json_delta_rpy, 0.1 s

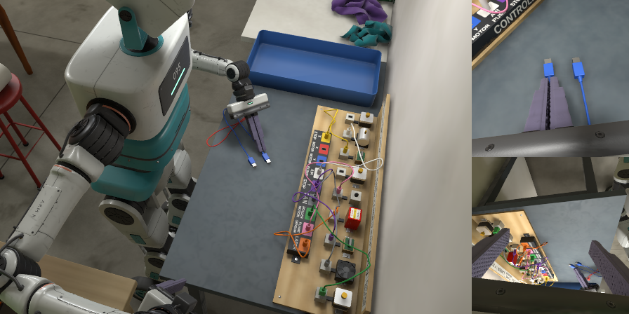R 354 -458 221, 19 54 -82, -94 34 0, 128. L 349 136 20, 46 -54 -71, -76 -65 1, 2. Base. Camera 485 -726 1124, -15 58 -80, 97 26 1

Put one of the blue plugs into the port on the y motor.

{"left": {"grip": 0.13}}
